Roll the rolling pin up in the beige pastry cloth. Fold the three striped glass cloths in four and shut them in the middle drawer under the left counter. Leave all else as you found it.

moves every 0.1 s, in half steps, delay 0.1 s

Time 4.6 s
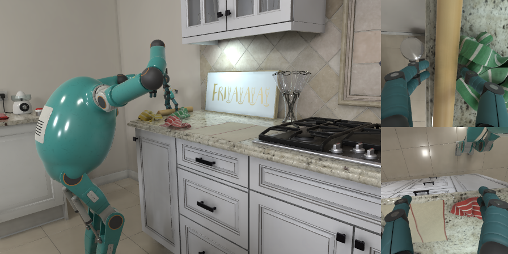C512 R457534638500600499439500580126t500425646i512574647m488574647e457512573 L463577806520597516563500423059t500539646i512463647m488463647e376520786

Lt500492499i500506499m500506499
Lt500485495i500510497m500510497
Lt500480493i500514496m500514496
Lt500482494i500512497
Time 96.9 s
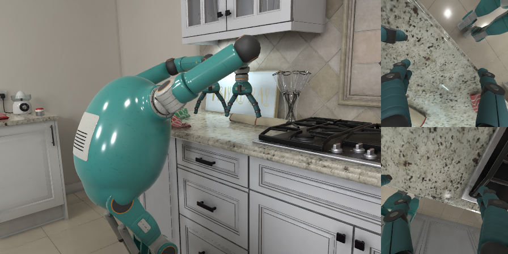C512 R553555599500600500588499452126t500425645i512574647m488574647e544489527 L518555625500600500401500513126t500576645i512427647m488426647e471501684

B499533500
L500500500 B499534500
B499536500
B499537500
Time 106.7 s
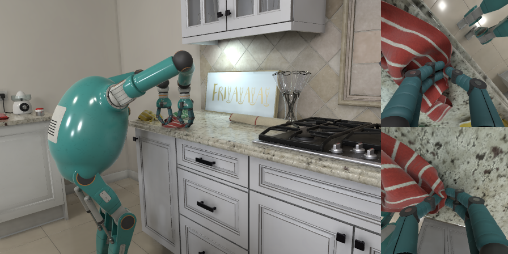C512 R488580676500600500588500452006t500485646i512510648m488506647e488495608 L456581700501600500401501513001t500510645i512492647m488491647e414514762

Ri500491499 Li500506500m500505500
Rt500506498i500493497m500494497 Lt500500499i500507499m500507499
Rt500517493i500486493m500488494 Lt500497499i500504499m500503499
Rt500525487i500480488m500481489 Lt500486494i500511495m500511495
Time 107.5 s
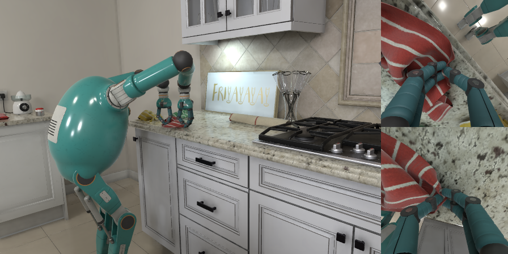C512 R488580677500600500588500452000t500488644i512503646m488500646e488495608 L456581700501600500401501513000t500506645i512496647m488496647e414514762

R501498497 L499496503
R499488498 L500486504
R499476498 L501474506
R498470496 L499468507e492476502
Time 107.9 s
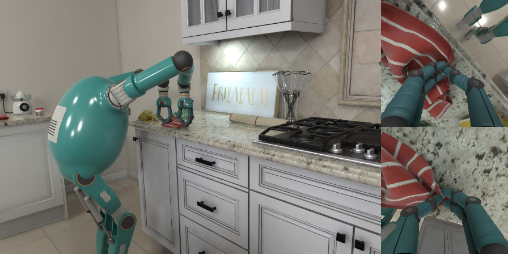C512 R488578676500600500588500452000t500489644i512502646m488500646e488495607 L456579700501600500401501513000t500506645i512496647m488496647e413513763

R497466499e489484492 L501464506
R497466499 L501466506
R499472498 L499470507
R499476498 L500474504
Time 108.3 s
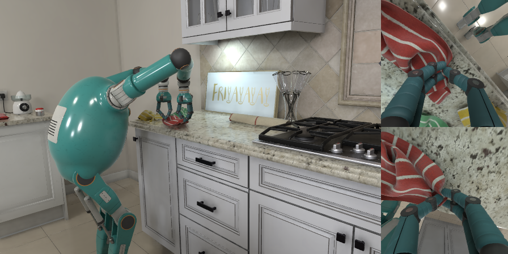C512 R487572676500600500588500452000t500489644i512502646m488500646e486493605 L456572702501600500401501513000t500506645i512495647m488496647e412509763

R500486500 L501486502
hold
hold
hold
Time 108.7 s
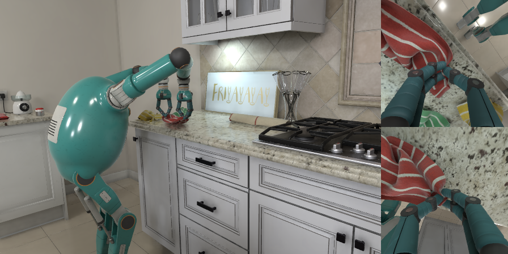C512 R487568676500600500588500452000t500489644i512502646m488500646e485492604 L456569702501600500401501513000t500506645i512495647m488496647e411507763

hold
hold
hold
hold
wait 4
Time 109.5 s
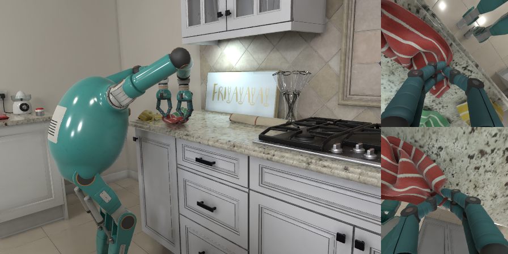C512 R487568676500600500588500452000t500489644i512502646m488500646e485492605 L456569702501600500401500513000t500506645i512495647m488496647e411508763

hold
hold
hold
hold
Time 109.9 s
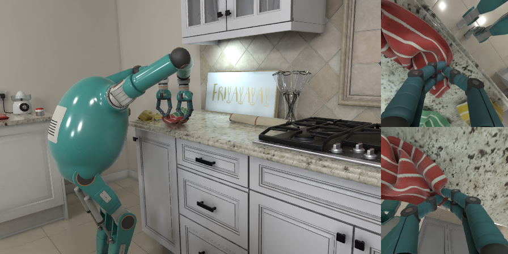C512 R487568676500600500588500452000t500489644i512502646m488500646e485492605 L456569702500600500401500513000t500506645i512495647m488496647e411508763

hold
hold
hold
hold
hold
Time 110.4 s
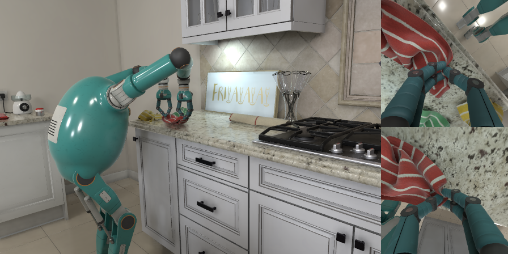C512 R487568676500600500588500452000t500489644i512502646m488500646e485492605 L456569702500600500401500513000t500506645i512495647m488496647e411508763

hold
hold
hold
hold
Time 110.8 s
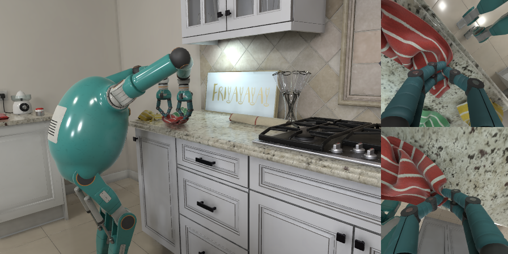C512 R487568676500600500588500452000t500489644i512502646m488500646e485492605 L456569702500600500401500513000t500506645i512495647m488496647e411508763

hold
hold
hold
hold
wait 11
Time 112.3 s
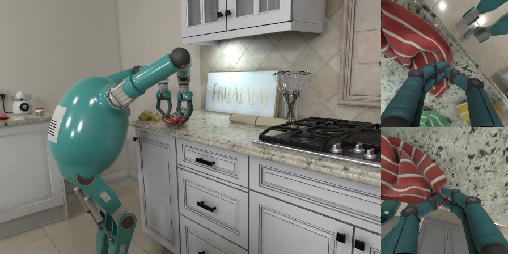C512 R487568676500600500588500452000t500489644i512502646m488500646e485492605 L456569702500600500401500513000t500506645i512495647m488496647e411508763

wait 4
L500498500
R500494500502502499500 L501494502
R500488500502506499500 L500488504
R501482502501512497500 L501482506502498499500
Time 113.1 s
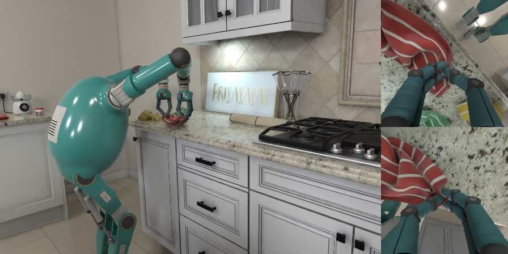C512 R487568676500600500587500451000t500489644i512502646m488500646e485492604 L456568702500600500401500513000t500506645i512496647m488496647e411507763

R502476504503516496500 L503476510503496496500
R504468503505522497500 L504468512503496496500
R504460503505526497500 L503460514503496496500
R504456503504528495500 L503456514503496494500
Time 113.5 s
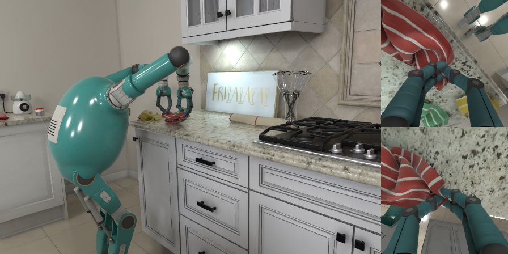C512 R487563676502600503581500441000t500489644i512502646m488500646e484491603 L456563704502600502401502511000t500506645i512495647m488496646e409504764

R503456505506528494500 L506456515503496494500e487468500
R503456505506528494500e495496491 L506456515504496495500
R503454505507530496500 L505456513504496495500
R505458504505530497500 L505458513504496495500
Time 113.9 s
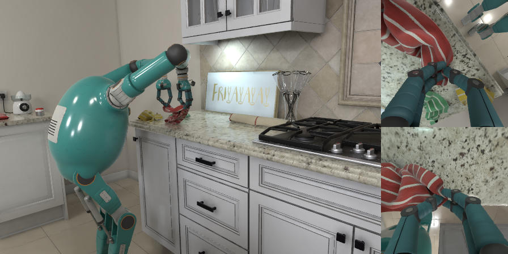C512 R488553677506600506567500425000t500489644i512502646m488500646e482488600 L458553708506600504401506508000t500506645i512495647m488497646e406498764

R504452507506530494500e497496499 L505454513505496493500
R503456505507530496500 L505456513505496493500
R505458504507530496500 L504456512503496494500
R505458504508528498500e500500500 L506456511503496494500
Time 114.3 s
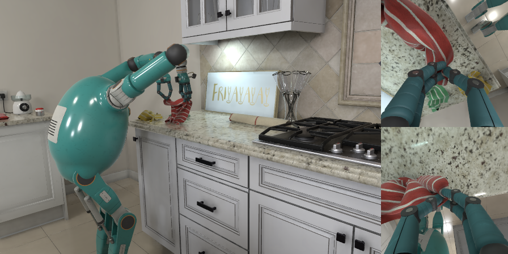C512 R489543678511599509548503412000t500489644i512502646m488500646e481488600 L459544711511599508401510506000t500506645i512495647m488497646e404493764

R503458505508528498500e502502499 L506458511503496494500
R503458505510528497500 L506458511503496494500
R504458507510528497500 L504458512505496493500
R504458507511528499500e499498503 L503456510505496493500
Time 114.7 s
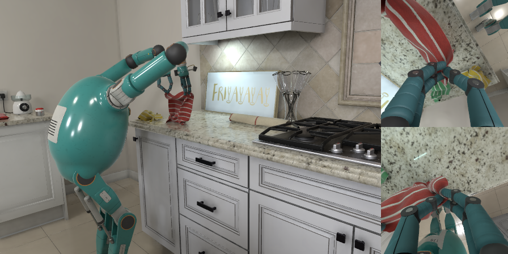C512 R490534679515598512528508404000t500489644i512502646m488500646e481487599 L460534713515598511401515503000t500506645i512495647m488497646e402489763

R504458507511528499500 L505458509503496494500
R505460504511528499500 L505460509504496495500
R504458507510530497500 L505458509503496494500e487474489
R502460508508528498500e501494511 L504460507503498494500
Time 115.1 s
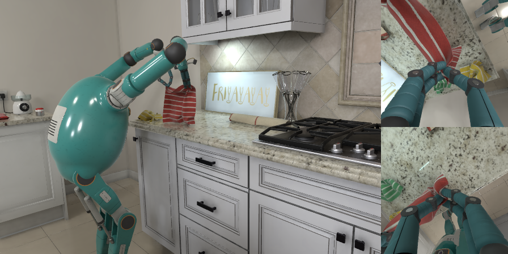C512 R491526681518597516509514401000t500489644i512502646m488500646e480486600 L461526715519597514402519501000t500506645i512495647m488497646e400485761

R501462506508526498500e504498512 L505464509503498494500
R505470504508522498500e499494507 L506470506504496495500
R505476504506518499500 L505476504503496496500
R502482504504512500500 L501482502503498496500
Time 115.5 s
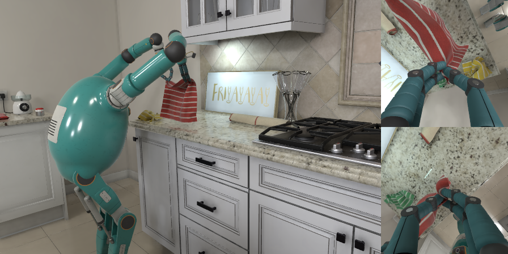C512 R491517682523596518489521403000t500489644i512502645m488500646e480485602 L462518717523596517403523499000t500506645i512495647m488497646e397480759

R499488503502508499500 L501488502m500520489
L501494502
hold
R502500499
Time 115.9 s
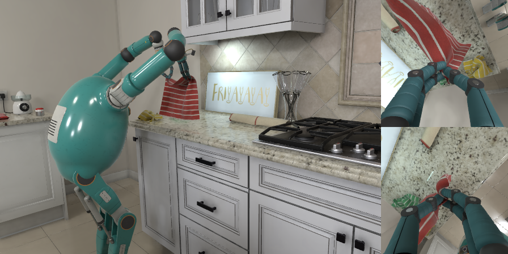C512 R492513682525595518481523405000t500489644i512502645m488500646e479483603 L463514718524595519403525498000t500506645i512495647m488497646e397479758

hold
hold
hold
hold
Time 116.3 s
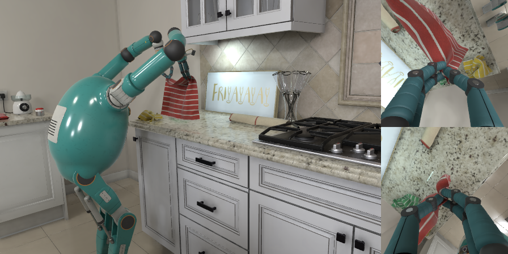C512 R492513682525595518481523405000t500489644i512502645m488500646e479483603 L463514718524595519403525498000t500506645i512495647m488497646e397479758

hold
hold
hold
hold
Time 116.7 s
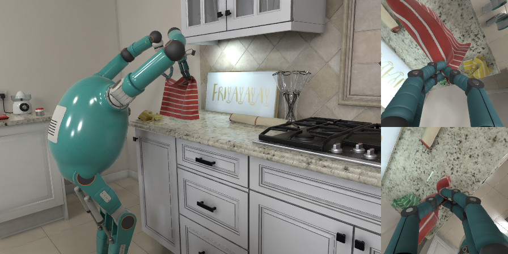C512 R492513682525595518481523405000t500489644i512502645m488500646e479483603 L463514718524595519403525498000t500506645i512495647m488497646e397479758

hold
hold
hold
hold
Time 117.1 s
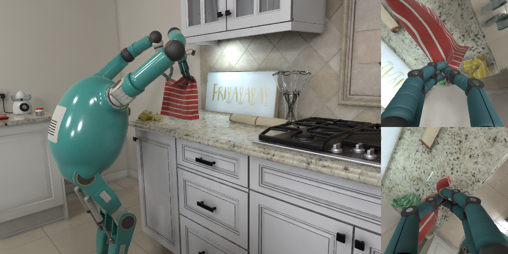C512 R492513682525595518481523405000t500489644i512502645m488500646e479483603 L463514718524595519403525498000t500506645i512495647m488497646e397479758

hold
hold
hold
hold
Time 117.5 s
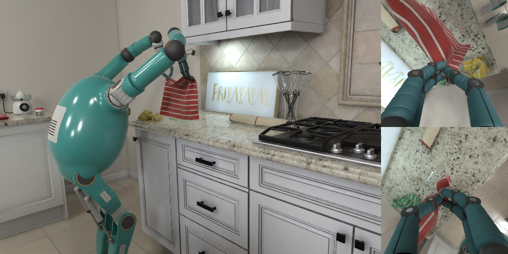C512 R492513682525595518481523405000t500489644i512502645m488500646e479483603 L463514718524595519403525498000t500506645i512495647m488497646e397479758

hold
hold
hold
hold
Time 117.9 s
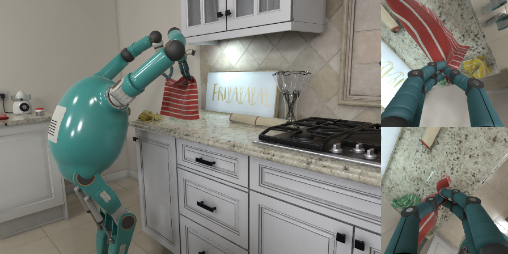C512 R492513682525595518481523405000t500489644i512502645m488500646e479483603 L463514718524595519403525498000t500506645i512495647m488497646e397479758

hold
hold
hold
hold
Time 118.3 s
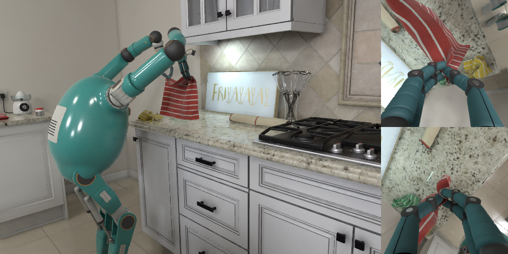C512 R492513682525595518481523405000t500489644i512502645m488500646e479483603 L463514718524595519403525498000t500506645i512495647m488497646e397479758

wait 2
R495500496 L495500496
R490500489 L488500490
R483502484 L481500485
R478502480 L476504481
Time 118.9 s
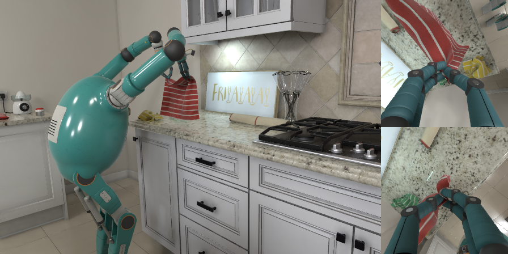C512 R491514681525595518481523405000t500489644i512502645m488500646e479484602 L461514717524595519403525498000t500506645i512495647m488497646e397479758

R476504476 L474506477
R474508473e501516477 L474508476
R475510475 L474510476
R480514479 L478514480
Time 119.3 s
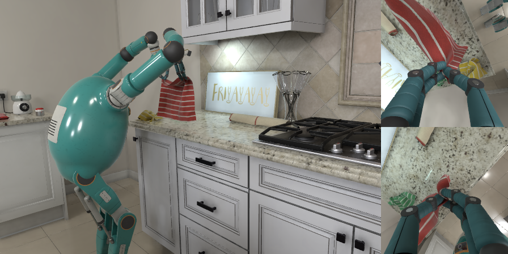C512 R485515676525595518481523405000t500489644i512502645m488500646e479486597 L456516712525595519403525498000t500506645i512496647m488497646e395478758

R488516486 L486516487
R497520495 L495520496498500501500
R509526504499500503500 L507526505497500504500
R517532511 L518532513
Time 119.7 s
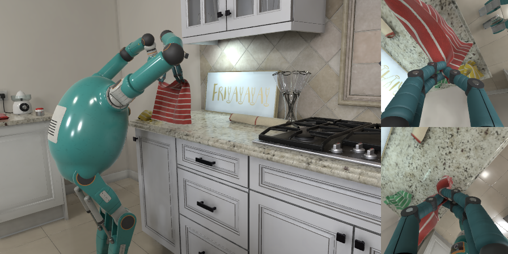C512 R483518673525595518481523405000t500489644i512502645m488500646e479488594 L453518709525595519403525498000t500506645i512496647m488497646e395478759

R523536517499500503500 L525536518499500503500
R526538520497500504500 L529536521498500501500
R527536522 L527536522498500501500
R526534520 L525534521498500501500
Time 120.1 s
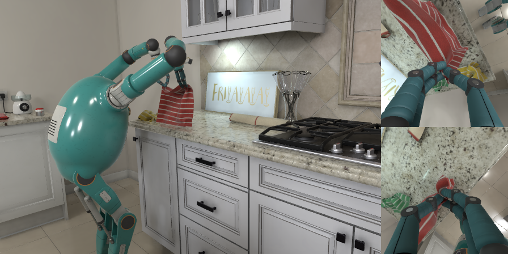C512 R487526676522596517480521404000t500489644i512502645m488500646e481490596 L458526712523596517403523498000t500506645i512495647m488497646e398483761

R525532518498500501500 L525532518498500501500
R524532519499500503500 L525532518
R524532519 L524532519499500503500
R524530519 L525530521
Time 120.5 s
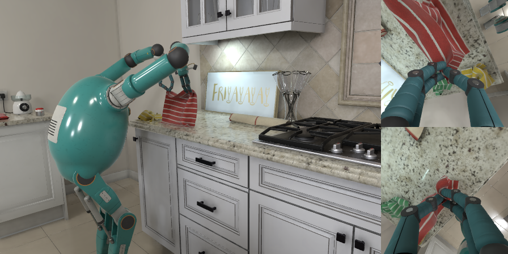C512 R493533681521596516480520404000t500489644i512502645m488500646e483492600 L463534717522596516403522498000t500506645i512495647m488497646e401488763

R525530521498500501500 L526530520e508514503
R525530521 L526530520
R525530521e507502517 L525528521498500501500
R524530519501500502500e507504517 L525528521
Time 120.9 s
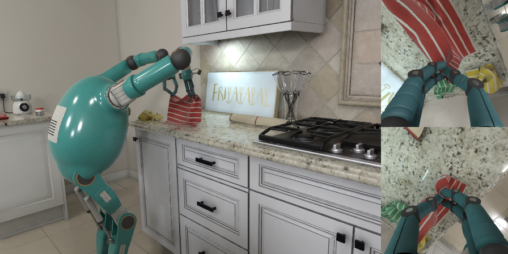C512 R499540685520597515480519404000t500489644i512502645m488500646e486493604 L469541721520597516402521498000t500506645i512495647m488497646e403492764

R524528519499500503500e509506520 L525530521498500501500
R525530521 L525530521
R525530521 L526528520498500501500
R525528521499500503500 L526528520
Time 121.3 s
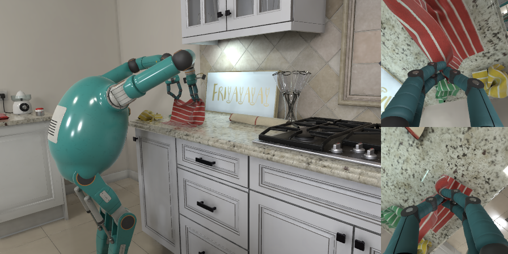C512 R504546690519597514480518404000t500489644i512502645m488500646e488494608 L474547726519597514402520497000t500506645i512495647m488497646e405497765

R525528521 L525528521499500503500
R525528521 L525526521
R523524517498498501500 L524524519
R519520515 L520522517
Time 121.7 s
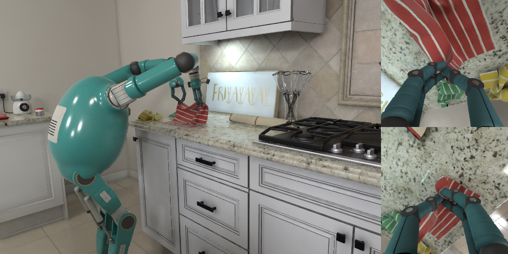C512 R510553694518597514479517404000t500489644i512502645m488500646e490497614 L480553730517598513402518497000t500506645i512495647m488497646e407501765

R515518515 L516516514498500501500
R511514512 L512512510
R508510507 L508510507
R506506503 L506508506
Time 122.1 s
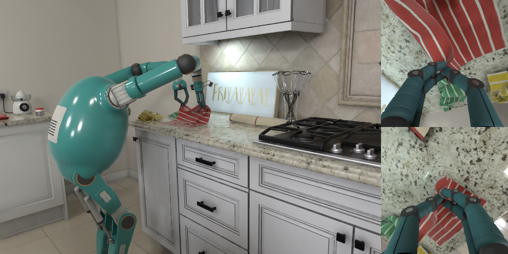C512 R513556697517598513480516403000t500489644i512502645m488500646e491499617 L483557733517598512402517497000t500506645i512495647m488497646e409504765

R504502503
hold
R500500500
hold
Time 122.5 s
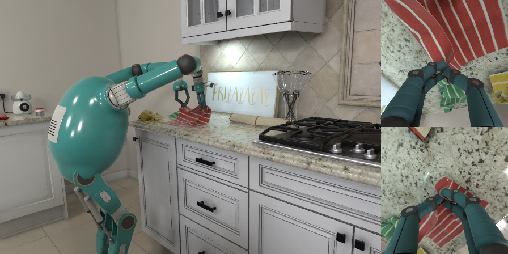C512 R514557698517598513480516403000t500489644i512502645m488500646e491499618 L484558734517598512402517497000t500506645i512495647m488497646e409505765

hold
R500500500499502503500
hold
R500500500500500500500 L498500501
R499500498 L493500504
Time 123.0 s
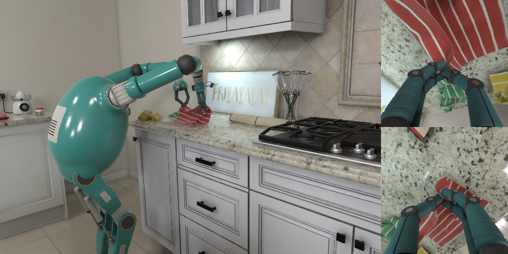C512 R514557698516598512479516404000t500489644i512502645m488500646e491499618 L484558734517598512402517497000t500506645i512495647m488497646e409505765

R497500495498500501500 L485500506499500503500
R495500491497500504500 L477500508497500504500
R493500488497500504500 L471500509496500505500
R493502486497500504500 L467502506496500505500
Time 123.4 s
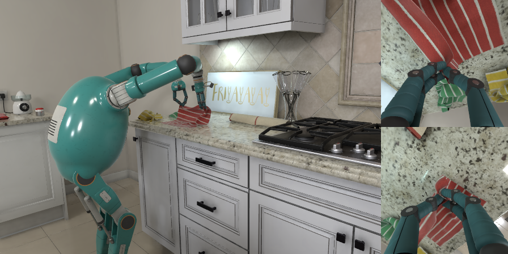C512 R513557696515598511479514403000t500489644i512502645m488500646e491499618 L480558735515598511401516497000t500506645i512495647m488497646e407505767

R491504487496500505500 L468502503497500504500
R490504485 L470504498498500505500
R489506483496500502500 L472508494498500505500
R487510480496500502500e496496484 L472512494498502505500
